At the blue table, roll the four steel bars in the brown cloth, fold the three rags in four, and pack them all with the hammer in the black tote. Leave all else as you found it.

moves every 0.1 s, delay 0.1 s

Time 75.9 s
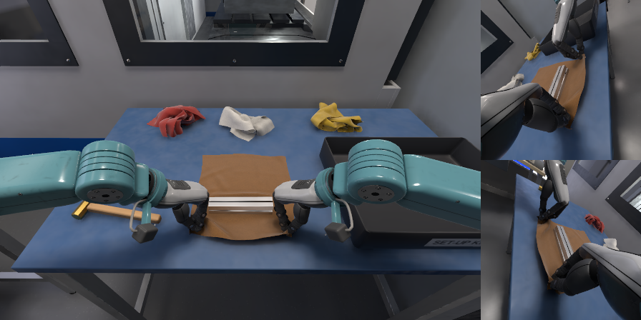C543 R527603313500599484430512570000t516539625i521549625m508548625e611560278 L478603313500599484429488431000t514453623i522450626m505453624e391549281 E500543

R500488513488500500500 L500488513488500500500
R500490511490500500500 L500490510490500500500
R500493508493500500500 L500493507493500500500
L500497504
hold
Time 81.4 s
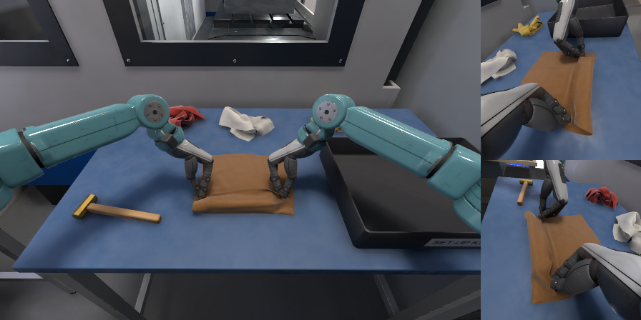C543 R528607337500586450430536561000t516539625i521549625m508548626e591558292 L477607338500587450429464439000t514452623i522450625m505453624e412551294 E500543

hold
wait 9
Li497519491
Rt503528487i498483492m497492495 Lt504480490i497517492m500504497
Rt501514494i499496497m497501497 Lt503495497i499506497m500496500
Rt500498499i500506500m499510500 Lt501511501i500492500m500492501
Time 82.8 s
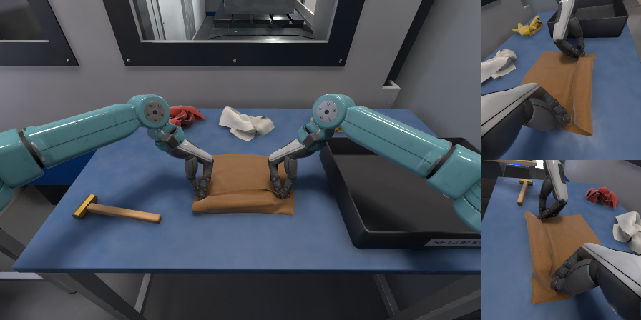C543 R528607337500586449430536561000t515539625i521550625m505547625e591558292 L477607337500587450429464439000t514452623i522450626m504453624e412551294 E500543

Rt500493500i500512501m500514501 Lt501516502i499490500m500487502
Rt500491501i500511500m500513501 Li499491500
Rm499506500 Li499495500
Rt500498500i500502499 Lm500497500
hold
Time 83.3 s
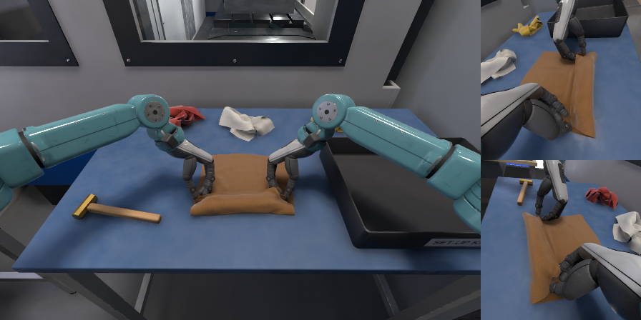C543 R528607337500586449430536561015t515532625i521562625m504562625e591558292 L477607338500587450429464439013t515467624i521439626m504440625e412551294 E500543

Ri500499500 Lm500498500
hold
Rm500499500 Lm500498500
hold
Lm499498501
hold
R500499501 L499499501
R502496503 L497496503
R504492506 L496493506
R505490507501500501500 L495491507501500500500m501500500
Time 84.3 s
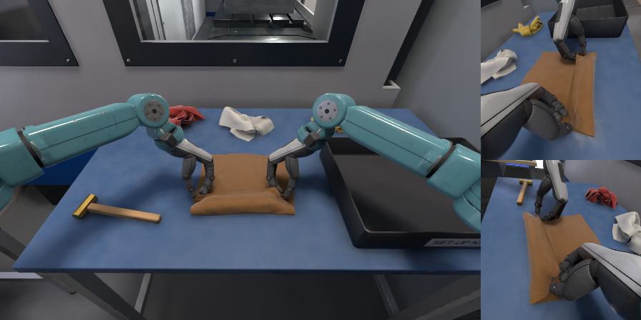C543 R528606338500586449430536561014t515532624i521562625m504561625e590558292 L476606338500587450429464439015t515468624i521439626m503437626e412550294 E500543

R505491506 L496491507m501501500
R503495504 L497494504
hold
hold
Rt500499500i500501500m500501500
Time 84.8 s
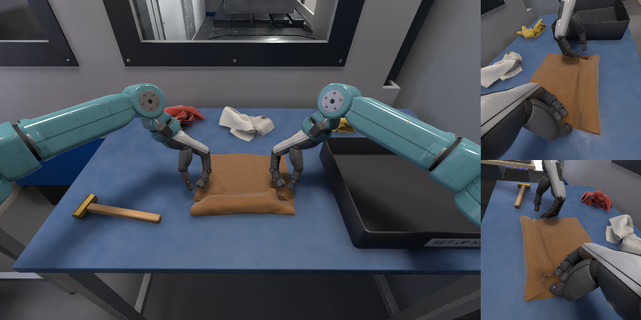C543 R530603340499587450429535562014t515532624i521562625m504561625e590556293 L475603341500587451429465439015t515468624i521439626m504438626e412549295 E500543

R499498499502501499500t500493500i500506500m500507500 L498499500502501500500t500506500i500494500m500495500
R497496498504502498500t500488500i500512500m500512500 L496497499504501500500t500508500i500492500m500492500
R495493497506504497500t500484500i500516500m500515500 L494495499506502500500
R494492497507506497500t500482500i500517500m500516500 L493493498508504500500
R492490496509508496500i500513500m500513500 L491491498511505500500
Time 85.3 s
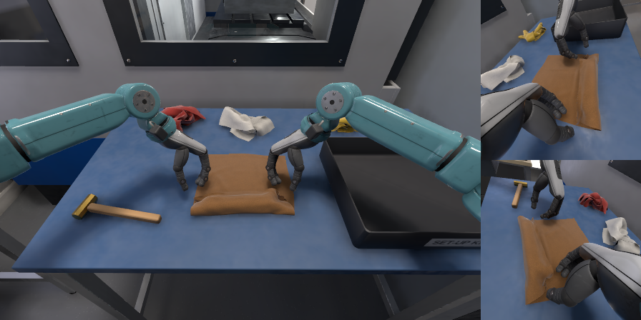C543 R528601340500590457434532568046t515516624i521578625m504577625e593555292 L472601340498591458427470439030t515475624i521431626m504431626e408548293 E500543

R491487495511509495500t500492500i500507500 L489490497513505500500
R489486495512509495500 L488489497513505501500
R489487495512510495500 L487489497513505501500
R489488494511510495500 L487490497513506500500
R489489493511510495500 L487491497512506499500
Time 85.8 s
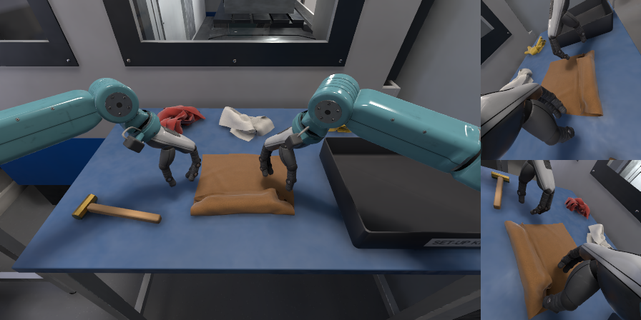C543 R523594338503597477450522584061t515508624i521585625m504585625e596551291 L466596340494598482421484441030t515476624i521431626m504430626e396546286 E500543

R487490493511510497500e496491504 L486493497511505497500e480497484
R486493493511511498500 L486495497510505496500
R485495493510512499500 L485496496508505495500
R483497492509512500500 L484498496507505493500
R482499491509513501500 L483499497506505492500
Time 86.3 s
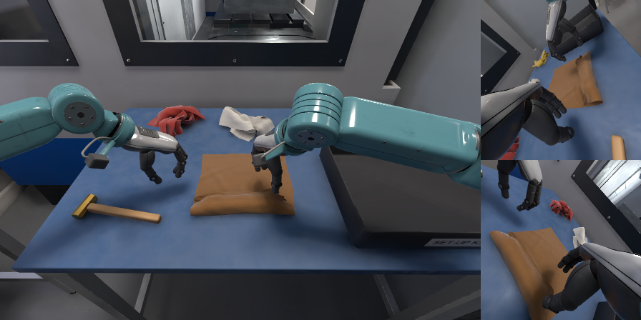C543 R515591335504600495470506595062t515508624i521585625m504585625e591548294 L458593339502600500415501447030t515476624i521431626m504430626e386546277 E500543

R482500490509513502500 L482500497505505491500
R482501490509513502500 L483501496505506491500
R482500491509513502500 L483501497505506491500
R484500492508511502500 L485500498504505492500
R487500494507509502500 L488500498503503493500
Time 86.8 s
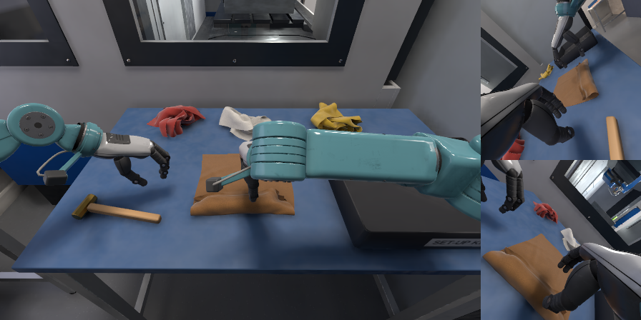C543 R506591330501599511493489599062t515508624i521585625m504585625e581551297 L450593337518598508412520457030t515476624i521431626m504430626e379550267 E500543

R491500495505507501500 L491500498503502495500
R493500496504505500500 L493501499502502497500
L496501500501501498500
hold
R500500500
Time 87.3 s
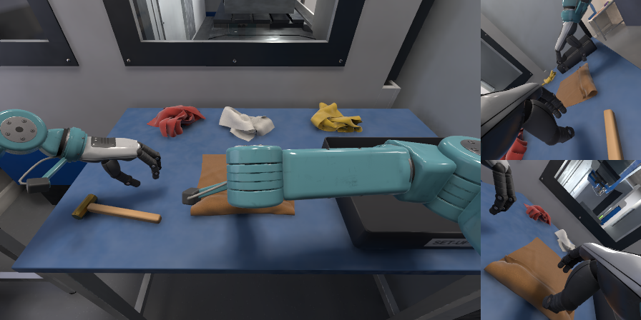C543 R503591329501599517500483599062t515508624i521585625m504585625e576553298 L447593337524597511412526459030t515476624i521431626m504430626e377551264 E500543

hold
R500500501t500505500i500497500m500497500 L501500500t500499500i500501500m500501500
R503500504500498500500t500510500i500492500m500492500 L503500503499499501500
R506500508499496500500t500513500i500488500m500488500 L506500507499498502500
R510500514498493500500t500511500i500488500m500488500e519493497 L510500512499496503500
R514500519498490500500t500501500i500498500m500499500 L513499516498495503500
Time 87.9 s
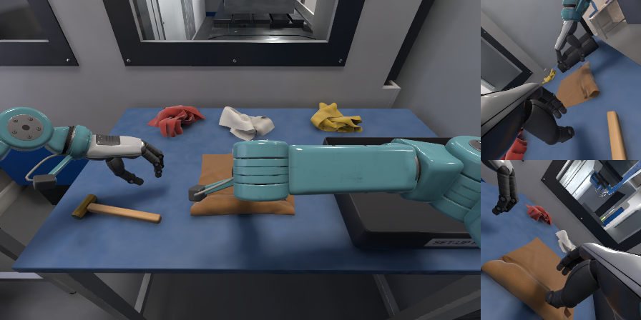C543 R505591332500599516494484599038t515520625i521574625m504574625e580551297 L450593340521597510413523456028t515475624i521432626m504431626e379551267 E500543

R517500524498487500500t501511498i500493499m500497499 L516500520497494504500
R520500527497485500500t500502500i500496500m500496500 L519500524497492505500e519493526
R521501529497484500500t500503500m500496500 L520500525497492506500
R521502529497484500500m500501500 L521500525497492506500
R520503529497485499500t501511497i500493498m500498499 L521502525497492505500
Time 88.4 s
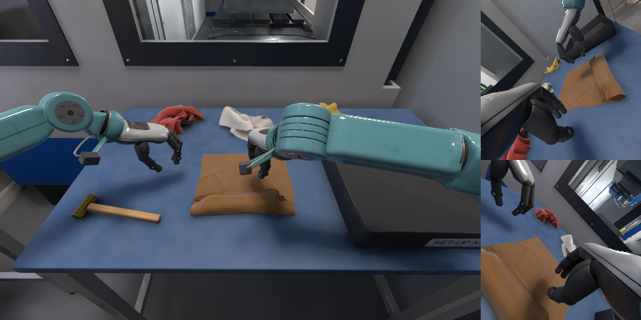C543 R515591346497599510468490594030t515525624i521568625m504570625e593549293 L459593352511599506418512444028t515475624i521432626m504431626e390548280 E500543

R519504529497485499500t500501500i501500500m500498500 L522502525498493504500
R519506529497484499500t500503499i500498499m500498500 L522504524498494504500
R519508530497485499500t499495501i500504501m500499501 L523506524498494504500
R518511529497485499500 L524508523498494504500
R516513527498486498500 L523509522498495503500
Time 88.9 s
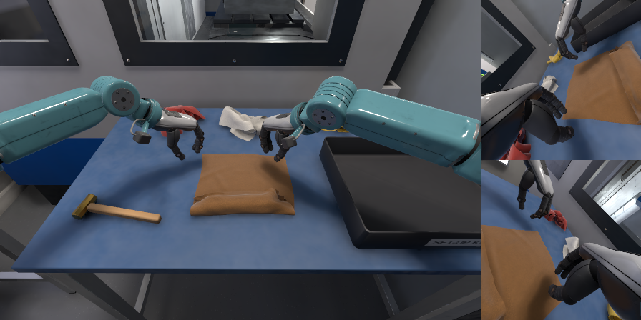C543 R525595361497600503443496582026t515527624i521568625m504568625e594549292 L471596364503600502425504434028t515475624i521432626m504431626e407548292 E500543

R514514523499488498500 L520510519499496502500
R511514519499490498500 L516512516500496502500
R509514514499492498500 L511512511500497502500
R506512510499494499500 L508511507
R503510505 L504509504500499500500
